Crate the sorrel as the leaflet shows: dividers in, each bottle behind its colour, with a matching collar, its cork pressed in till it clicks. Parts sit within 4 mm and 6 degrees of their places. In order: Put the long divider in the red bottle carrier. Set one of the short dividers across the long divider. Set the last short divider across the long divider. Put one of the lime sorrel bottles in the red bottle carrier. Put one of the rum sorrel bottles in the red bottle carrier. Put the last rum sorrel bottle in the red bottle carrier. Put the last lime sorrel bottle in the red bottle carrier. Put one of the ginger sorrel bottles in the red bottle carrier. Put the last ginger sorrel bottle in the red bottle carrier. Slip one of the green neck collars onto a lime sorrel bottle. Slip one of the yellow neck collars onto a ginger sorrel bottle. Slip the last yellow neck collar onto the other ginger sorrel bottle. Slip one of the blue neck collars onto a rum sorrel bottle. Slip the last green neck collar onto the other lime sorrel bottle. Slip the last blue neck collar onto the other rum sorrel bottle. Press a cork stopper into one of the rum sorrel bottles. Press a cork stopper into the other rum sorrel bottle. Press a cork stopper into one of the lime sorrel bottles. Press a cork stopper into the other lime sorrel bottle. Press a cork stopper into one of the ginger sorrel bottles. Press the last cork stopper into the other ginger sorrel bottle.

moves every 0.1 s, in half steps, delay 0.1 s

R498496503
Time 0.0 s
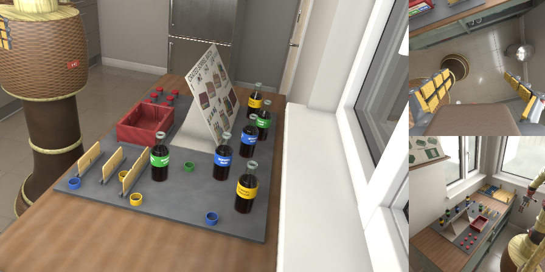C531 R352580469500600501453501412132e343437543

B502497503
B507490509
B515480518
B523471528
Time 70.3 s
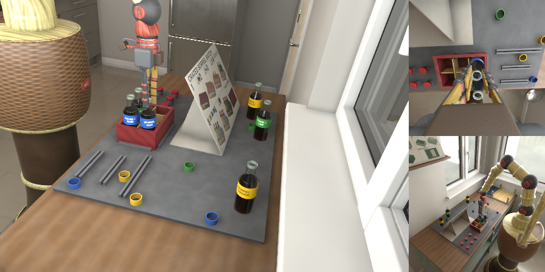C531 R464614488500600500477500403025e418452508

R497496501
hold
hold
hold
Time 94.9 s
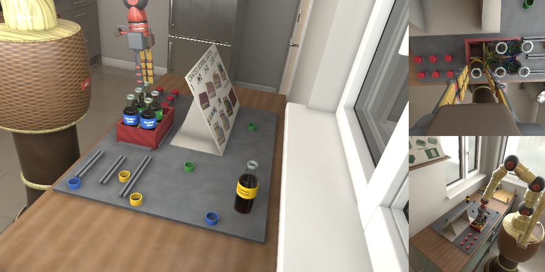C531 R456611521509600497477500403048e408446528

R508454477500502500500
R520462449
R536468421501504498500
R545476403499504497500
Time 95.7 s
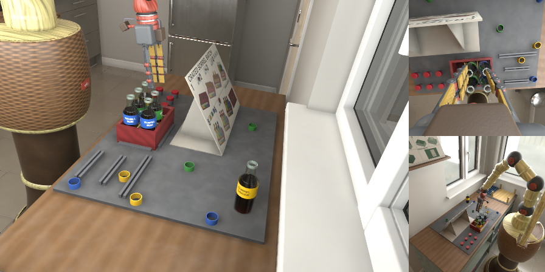C531 R470599492512599498473501404047e405442516

R549492396496504495500
R554498399496506495500
R562504406498506496500
R570512416498506496500
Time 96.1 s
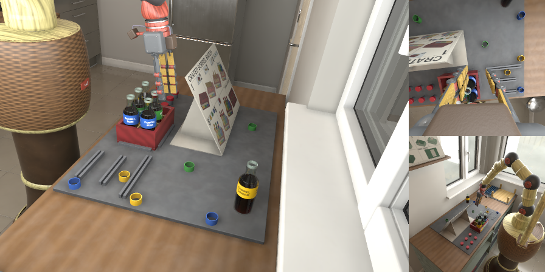C531 R483598468515599497469501405047e413449503

R580512423496506495500
R584512428496506495500
R585506429496506495500
R583504429496504495500
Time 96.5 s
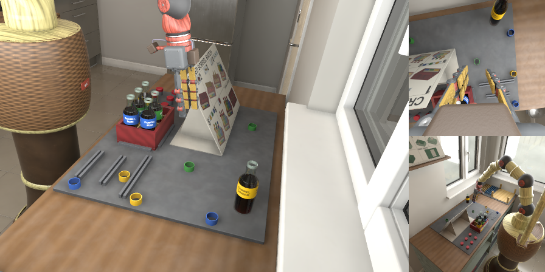C531 R499601454516599495465501406047e421457496

R582502426496504495500
R582502426496506495500
R582502426497506493500
R582502426497504493500
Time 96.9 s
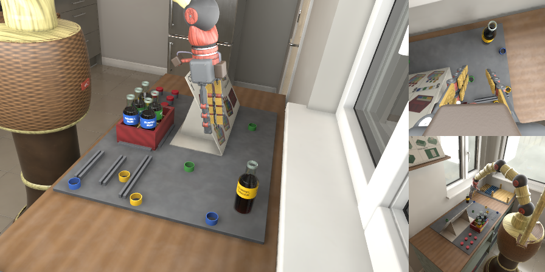C531 R516603437518598493462501408047e431469488

R581502424496504495500
R579502427496504495500
R576506432496504495500
R559510448
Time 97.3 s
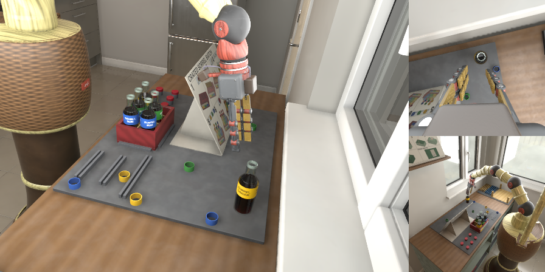C531 R534604420520598492459501409047e440485479

R535514470498502496500
R515508488
R503500499
hold
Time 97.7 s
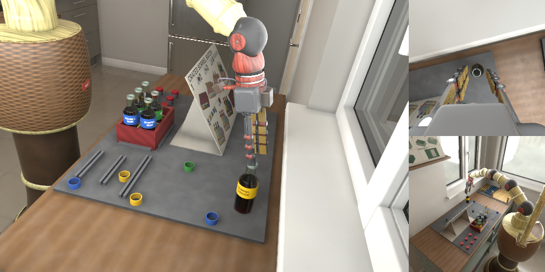C531 R541607413521597491458501409047e445497475

hold
hold
hold
hold
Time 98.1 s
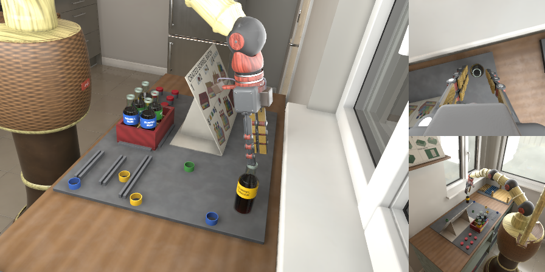C531 R541607414522597490458500409047e445497475

R498496506
hold
R498496506
hold
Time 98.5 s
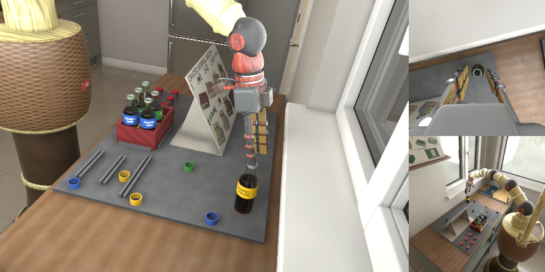C531 R541608414522597490458500409047e445497475

hold
R495502504
R493510503
R493520503
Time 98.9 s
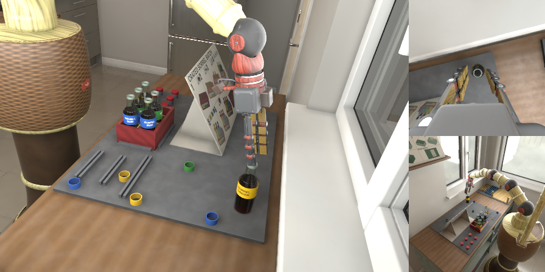C531 R541609414522597490458500409047e445497475

R496526502
R498526503
R499520502498500499460
R498512503498500499460
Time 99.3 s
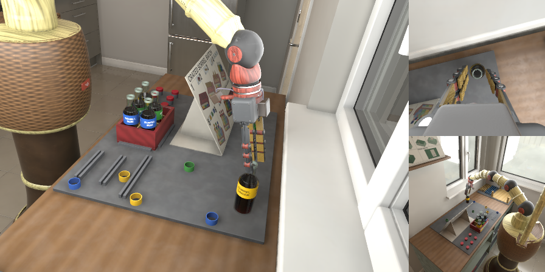C531 R541615414522597490458500409047e446502475

R495506504500500500460
hold
R496498502500500500460
R498496503498500499464
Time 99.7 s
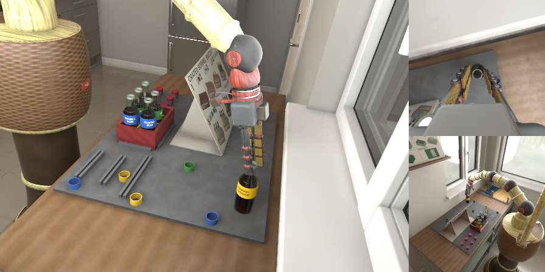C531 R541617414522597490458500409027e446502474

R498496503
hold
hold
hold
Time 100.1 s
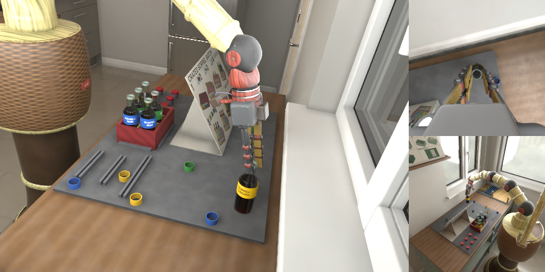C531 R541617414522597489458500409026e446502475

hold
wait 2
R495494504
hold
hold
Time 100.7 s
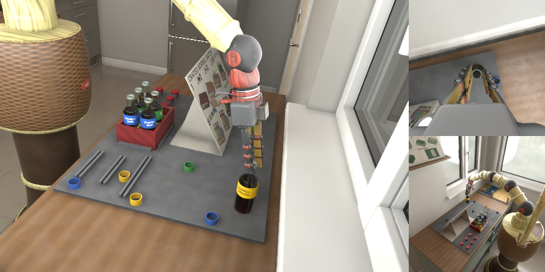C531 R541617414522597489458500409025e446502475

R498494503
R498492503
R494480506
R489464510
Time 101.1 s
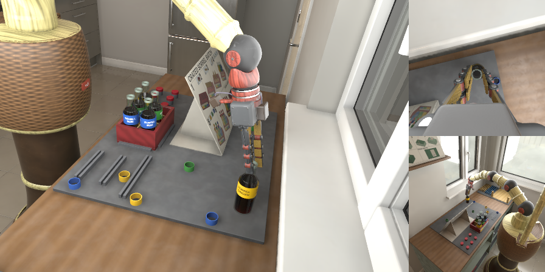C531 R541617414522597489458499409025e446502475

R471454524
R449454543500498500500
R431458560502496501500
R424458568
